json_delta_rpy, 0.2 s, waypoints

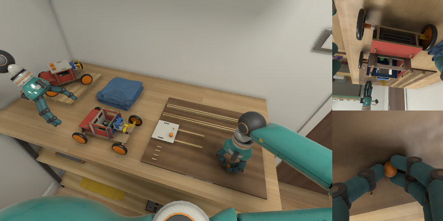R 359 -436 25, 0 0 -100, -51 -86 0, 5, tips 0 -11 145, 12 11 146, -12 10 146. L 516 192 139, -4 -57 -82, 100 -7 0, 120, tips 0 69 145, 12 -68 146, -12 -68 146. Base. Camera 40 -194 621, 71 -1 -71, 2 -100 3

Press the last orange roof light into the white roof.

{"right": {"position": {"x": 6.6, "y": 9.0, "z": 20.0}, "grip": 0.00, "thumb": {"thumb_x": 0.0, "thumb_y": 8.0, "thumb_z": -3.1}, "index": {"index_x": 0.0, "index_y": -7.4, "index_z": -2.7}, "middle": {"middle_x": 0.0, "middle_y": -5.6, "middle_z": -2.0}}, "left": {"thumb": {"thumb_x": 0.0, "thumb_y": -0.1, "thumb_z": 0.1}, "index": {"index_x": 0.0, "index_y": -0.1, "index_z": -0.4}, "middle": {"middle_x": 0.0, "middle_y": -0.5, "middle_z": -0.2}}, "base": {"forward": 0.0, "left": -0.1, "turn_left": 0.0}}
